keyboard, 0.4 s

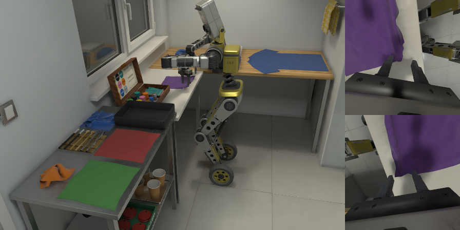R 123 909 2435, 5 100 -2, -96 6 26, 49. L 57 909 2209, 0 100 0, 73 0 -68, 49. Base. Camera 959, -3 48 88, 100 5 0

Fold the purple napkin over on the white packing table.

R> a27 r23 w9 j2 L> a23 r23 w3 q9
